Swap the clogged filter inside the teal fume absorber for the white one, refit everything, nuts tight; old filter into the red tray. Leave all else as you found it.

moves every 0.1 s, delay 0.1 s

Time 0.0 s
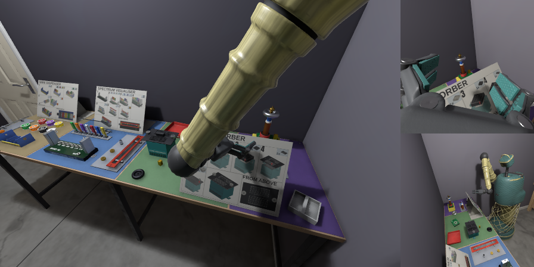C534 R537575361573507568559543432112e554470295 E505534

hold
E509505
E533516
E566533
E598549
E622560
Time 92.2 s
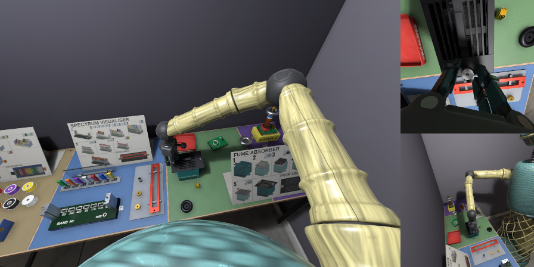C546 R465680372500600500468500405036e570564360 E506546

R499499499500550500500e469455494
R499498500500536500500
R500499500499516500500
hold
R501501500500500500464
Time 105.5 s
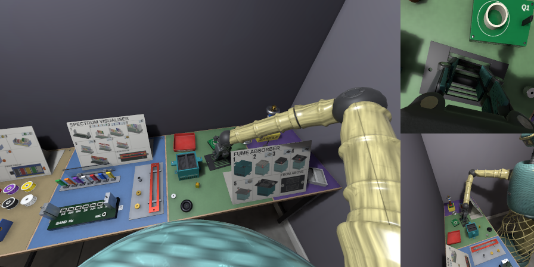C546 R534705399493597523595500531049e621571346 E506546

hold
hold
hold
hold
hold
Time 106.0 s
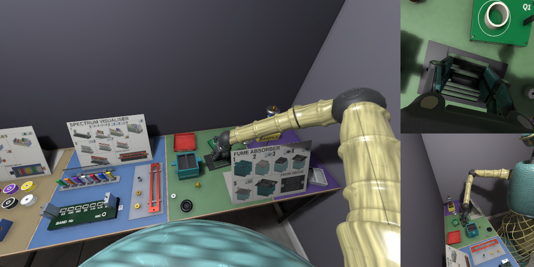C546 R534705399493597523595500531068e620571346 E506546

hold
R500488500
R499475499e505482496
R494463498502501500500e507477494
R488459495504502501500e506476494
R479460493506502501500e500477497
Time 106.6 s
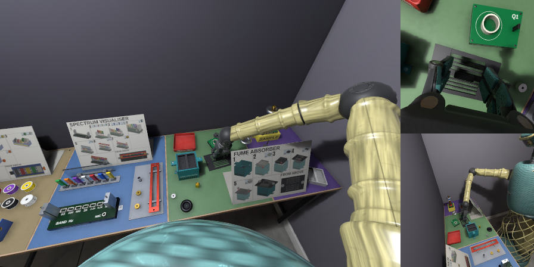C546 R533696398493597525595499531068e622564345 E506546

R471465490506502501474e493481501
R465471487505502501500e487489505
R462473486506503501500e484491507
R460477484506503501500e481495509
R459481483506502502500
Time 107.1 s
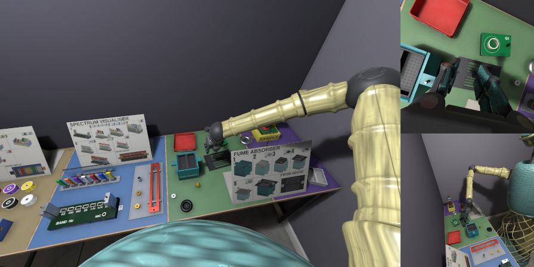C546 R517677392491593536596499526042e618556346 E506546

R457485483506502502500
R457488483506502501500e470502513
R456493483506502502500e466508514
R458500484506503502500e466512514
R468509488505502501500e472517512
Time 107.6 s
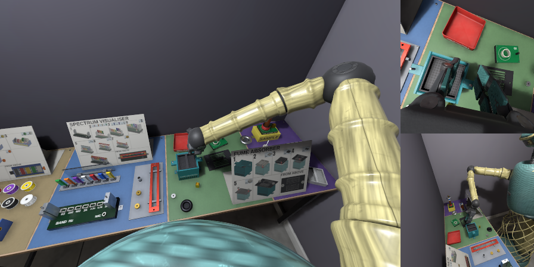C546 R494669382490588547598499522042e602556352 E506546

R480516492503501501500
R491511496502501501500
R498505498
hold
hold
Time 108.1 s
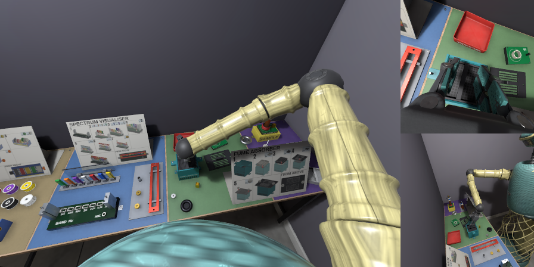C546 R484674378490585552598499519042e592562356 E506546

hold
R500511500500499500494
R500521500
R500522500
R500516500e498514502
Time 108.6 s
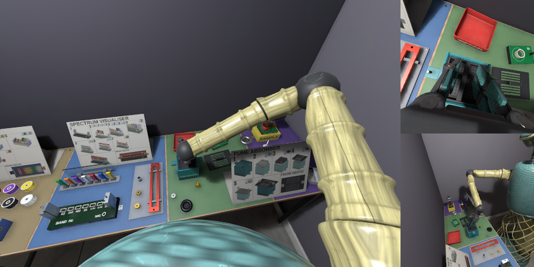C546 R484678378490585552598500520036e591565357 E506546

R500509499
hold
hold
R500500500500500500464
hold
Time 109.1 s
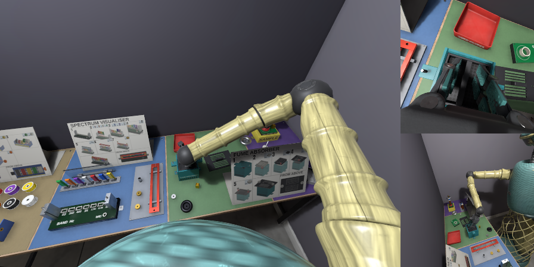C546 R484685378490585552598500520036e590571357 E506546

hold
hold
hold
hold
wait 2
R500492500
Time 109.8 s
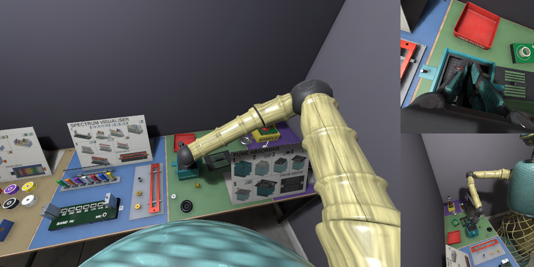C546 R484685378490585552598500520011e591570357 E506546

R500483500
R499479500e504486498
R499481499
R500488500
R500495501
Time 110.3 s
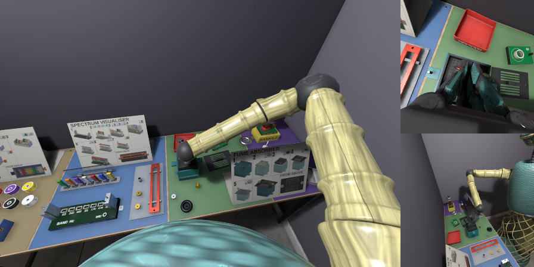C546 R484677378490585552598500520011e592565356 E506546

R500498500
hold
hold
hold
R502494488
R506490474500501500500e506494498
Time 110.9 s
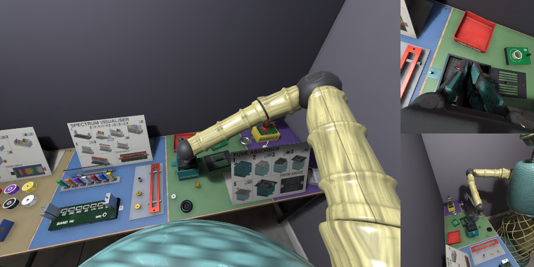C546 R484676378490585552598500520011e592563356 E506546

R512491461500502500500e510498497
R517495453e512501497
R522500452500502500500e514503497
R527504455e515508495
R532508458500502499500e520510495
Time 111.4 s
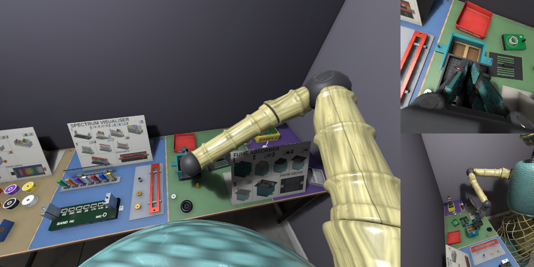C546 R492673357490585553598500518011e598563355 E506546

R537512462e523513493
R538518468499502499500e527517492
R538526473499502500500e527523490
R532535480500502500500e521530492
R524543486500502499500
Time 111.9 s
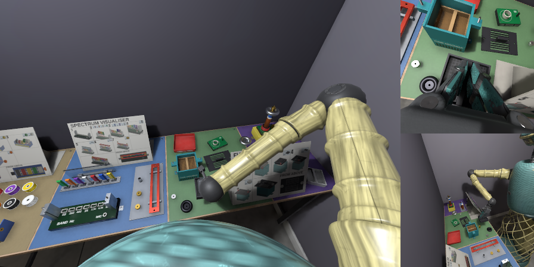C546 R512681338492585553599500515011e611572350 E506546

R512542493e504535498
R503539497499501500500e500532499
R501528499e496523499
R500516500e499513499
R499508499e499506500
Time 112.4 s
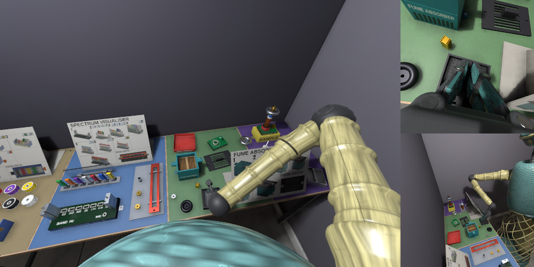C546 R519702335494585553599500512011e614589349 E506546

hold
hold
R500501500500500500531
hold
hold
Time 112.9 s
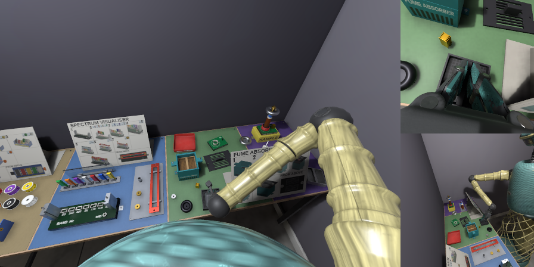C546 R519704335494585552599500512014e614590349 E506546

hold
hold
hold
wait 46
R500487500
R498472502e502477501
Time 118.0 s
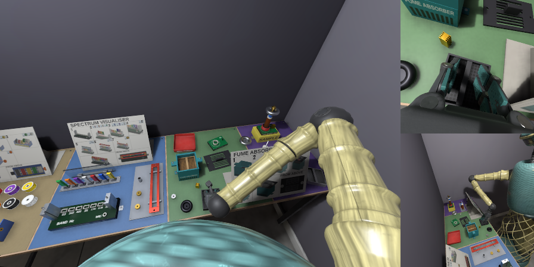C546 R519703334494585552599500512042e614590349 E506546

R492462509495499499500
R485460517490498498500e496449502
R479463526488498497500e491450502
R474469532487499498500e485453503
R471474536486499498500e480459504
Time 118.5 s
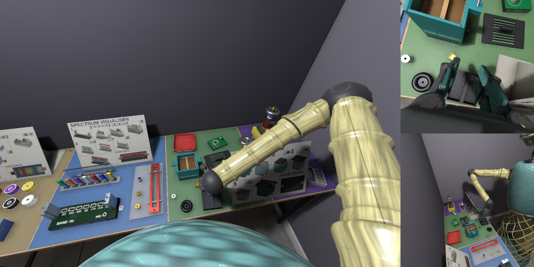C546 R512684343496592540599498515042e612569350 E506546

R469477538486498498500e477468504
R468481539487498499500e475477505
R467485540487498499500e474490507
R467491540487498499500e473503509
R469499538488498499500e472513510
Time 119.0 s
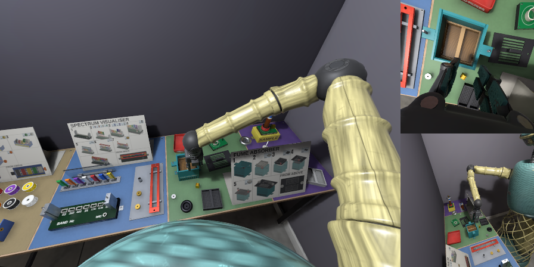C546 R494674364499599515598498518042e599554353 E506546

R476509530490499499500e477519509
R484515519492499500500e484521507
R493512508496499500500e492515504
R499505502
hold
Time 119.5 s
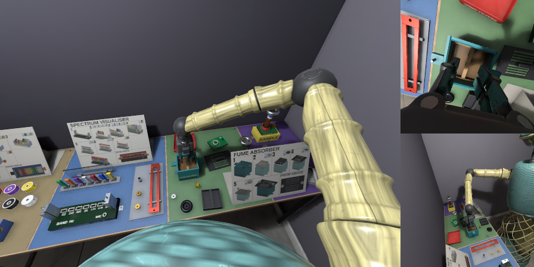C546 R485678375500600500598500521042e588562357 E506546

hold
hold
R500510500500501500494
R500521500
R500527499e495519503
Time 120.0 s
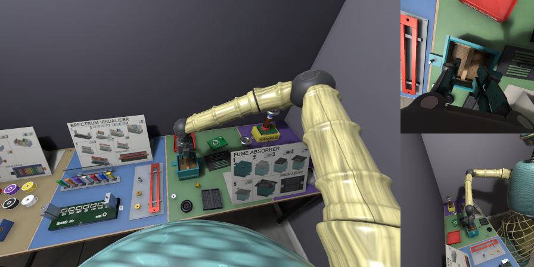C546 R485681375500600500598500520036e588563357 E506546

R500528500e497519502
R501524500e495516502
R500515499
R500507499
hold
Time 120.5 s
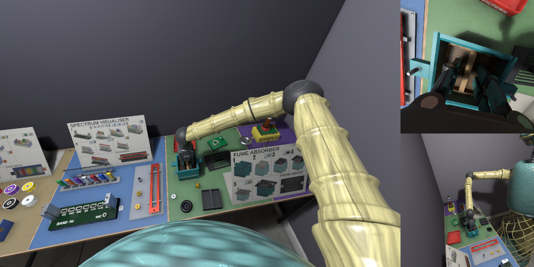C546 R485693375500600500598500520036e585571358 E506546

hold
R500499500500500500464
hold
hold
hold
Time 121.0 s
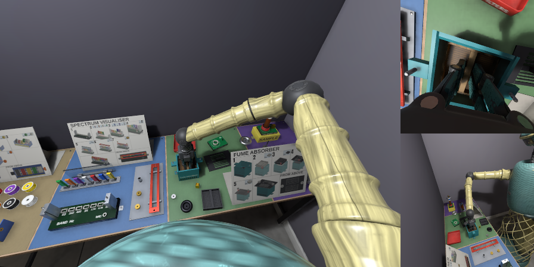C546 R485693375500600500598500520011e585572358 E506546

hold
hold
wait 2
R500490500
R500481500
R500476500e505487498
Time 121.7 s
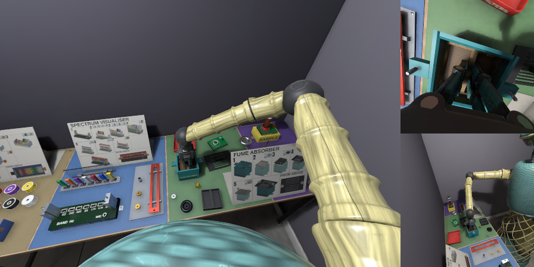C546 R485692375500600500598500520011e585570358 E506546

R500477499e505489498
R500476501e504488498
R500479501
R500487500
R499494499
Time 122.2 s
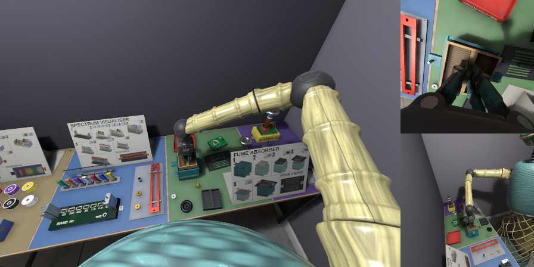C546 R485679375500600500598500520011e588563357 E506546

R499498500
hold
hold
hold
R498494509
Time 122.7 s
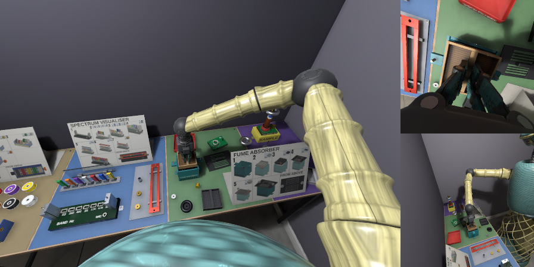C546 R485678375500600500598500520011e588562357 E506546

R497490521500501500500
R495490534500502500500e493504502
R493494543500502500500e490509503
R492498547500502500500e485510504
R492500548501502500500e483510504
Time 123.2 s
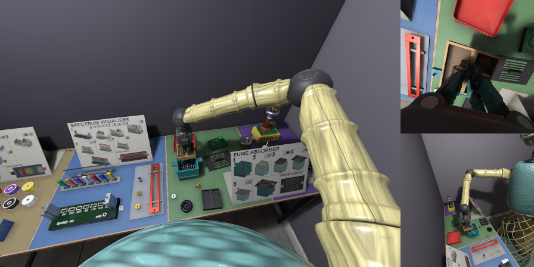C546 R482674389501600499598500518011e585563358 E506546

R492504547501502500500e479515505
R492508546501502500500e479518504
R492513546502502500500e476522504
R493518543502503500500
R494526538
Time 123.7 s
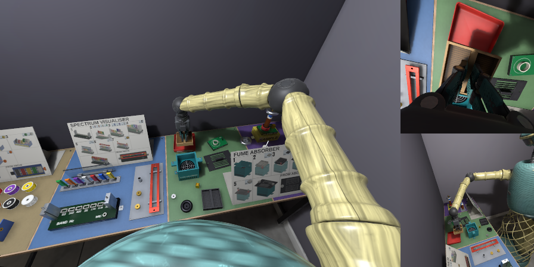C546 R478677415500600499599500514011e573572360 E506546

R494531531501502500500
R496532519501502500500
R498527509e489522499
R500516503
R500506500
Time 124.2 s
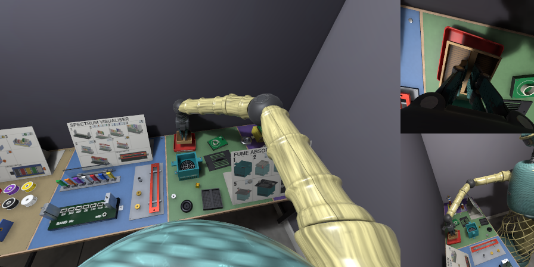C546 R475692429500600499599500510011e561587360 E506546

hold
R500501499
hold
R500500500
hold
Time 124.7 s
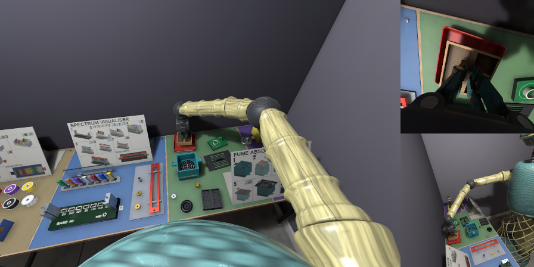C546 R475694430500600500599500510011e560588360 E506546

hold
R500508500
R500517501
R499521502
R500519503
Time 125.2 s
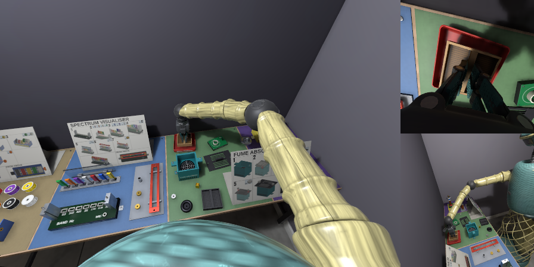C546 R475699430500600499599500510011e559591360 E506546

R500514501
R500510500
hold
R500502500
hold
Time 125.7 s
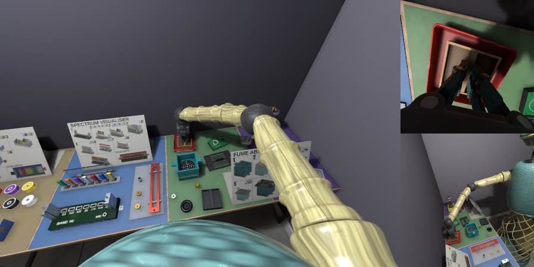C546 R475705431500600500599500510011e556595359 E506546

hold
R500502500500501500531
Re502504499
hold
hold
hold
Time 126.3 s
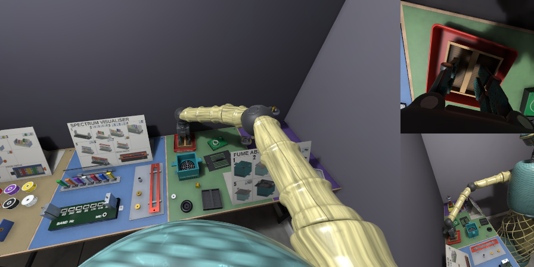C546 R475705431500600500600500509042e557596359 E506546

hold
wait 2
R500487500
R503473499
R515463495e526472503
R529462490500501500500e541468501
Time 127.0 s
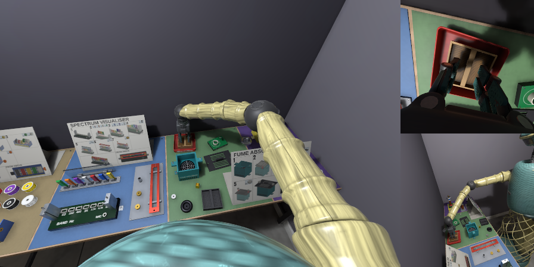C546 R476697430500600500600500509042e559591359 E506546

R537463489500502500500e545468499
R541467487499503500500e548470496
R542470486e547472493
R543471486499502500500e547473490
R544472486499502500500e546476488
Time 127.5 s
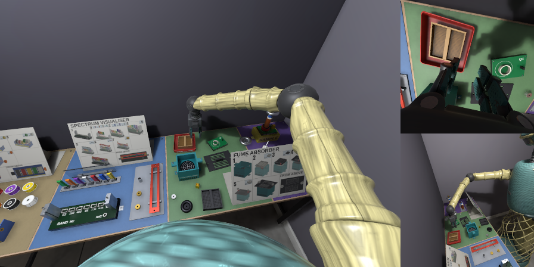C546 R497679424500600501600500506042e584575359 E506546

R545474485499502500500e545479486
R545474486499502500500e543477484
R545475485499502500500e542478482
R545475485499502500500e542481480
R546476485499502500500e542484478
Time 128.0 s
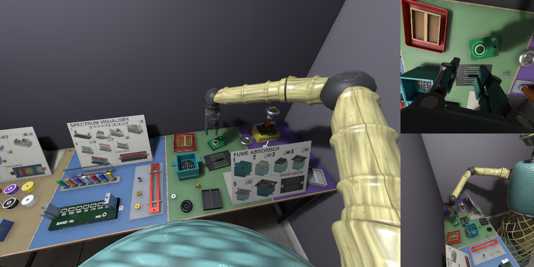C546 R522664416500600501600500502042e609561350 E506546

R547477485499502499500e541484476
R546478485499503499500e538484475
R546478485e538486473
R547478485499502500500e538488471
R548480484499502500500e538491469
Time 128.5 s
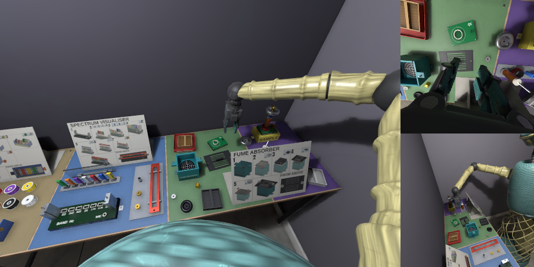C546 R548652408500600501600500498042e632552337 E506546

R548480484499502500500e536491468
R548481485499502500500e534492467
R548481485499502499500e532495467
R548483484499502499500
R548484484500502500500
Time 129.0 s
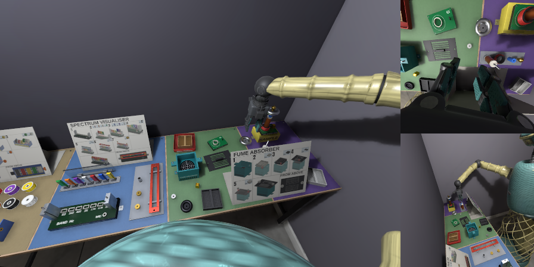C546 R574641400500600500600500494042e652547319 E506546

R549485484500502499500e529499463
R549485484499502499500e527503464
R548486484499502500500e525504464
R549488484499503500500e525504461
R550490484e522505463
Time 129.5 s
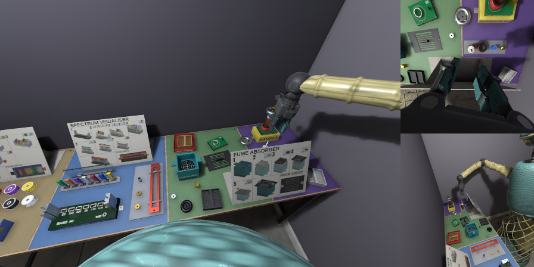C546 R602633391500600500600501490042e669547298 E506546

R550492484500502499500e520507464
R550493484500502499500e519509463
R549495483499502499500e517511465
R550498483499502499500
R550501484500502499500
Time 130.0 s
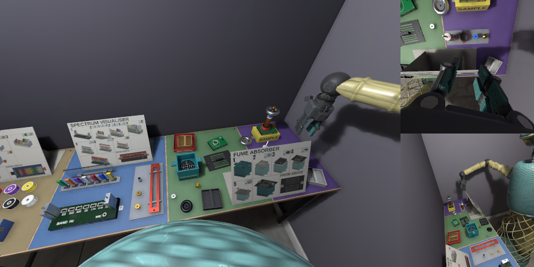C546 R630629383500600500599500486042e680552277 E506546

R549506484500502500500
R548510484500502500500
R547517484499503499500e509518474
R543524485
R538532488500502499500
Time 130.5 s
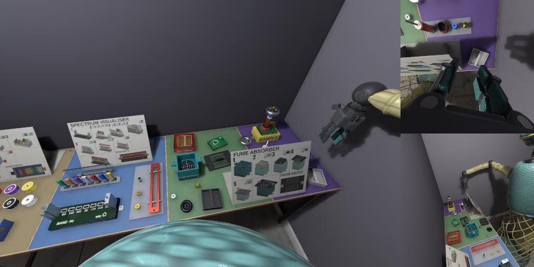C546 R657635374499600500598500482042e687560260 E506546

R532538490500502499500
R523544492500502499500
R515548494500502499500
R508550496501502499500
R503551498e499511510
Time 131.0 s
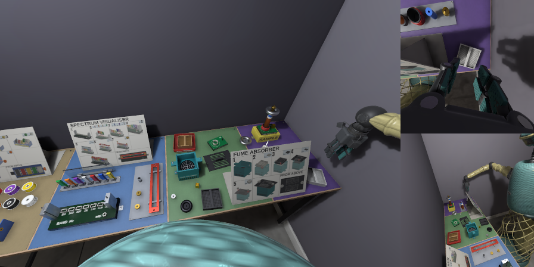C546 R672659370500600499598500478042e688566256 E506546

R500552499500501500500e498512514
R498552500
R497549501
R497544500
R498532500
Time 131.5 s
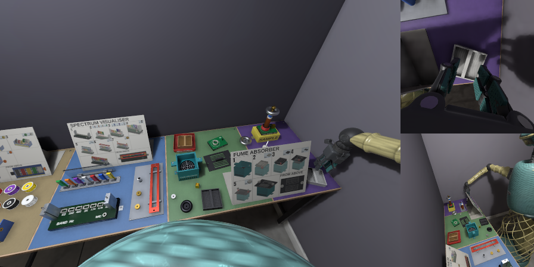C546 R673688370500600499597500477042e687572265 E506546

R498520500
R498509500
R499503500
R499500500
hold
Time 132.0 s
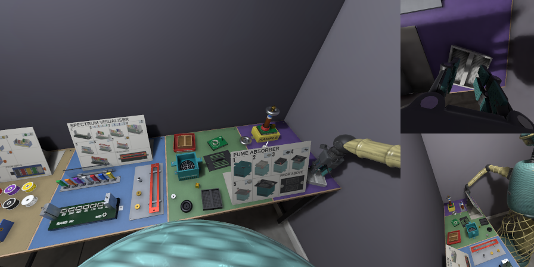C546 R673696370500600499597500477042e686573270 E506546

hold
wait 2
R498499500
R498498500
hold
hold
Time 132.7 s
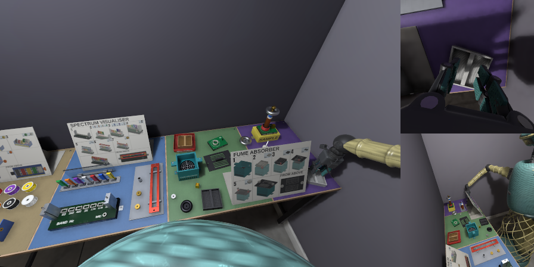C546 R672696370500600500597500477042e686573270 E506546

hold
R499510495
R499520492
R499521494e500508501
R499516497
R499508499
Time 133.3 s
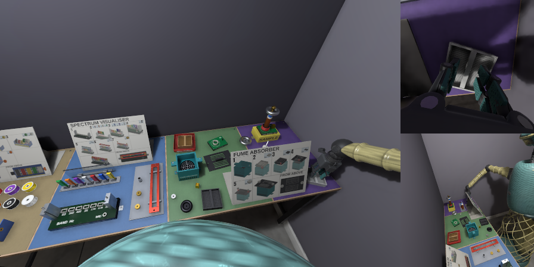C546 R672703368500600499597500477042e685576270 E506546

hold
R499499500
R499499500501500500460
R499499500500500500460
R499499500500500500461
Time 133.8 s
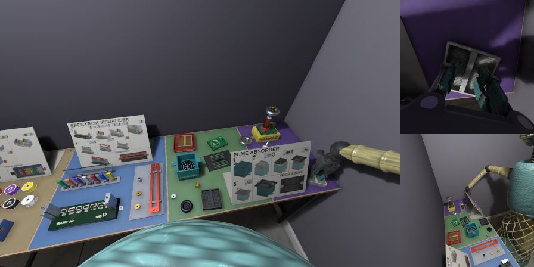C546 R672705368500600500597500477039e685577271 E506546

R499500500
hold
hold
hold
hold
R500485500
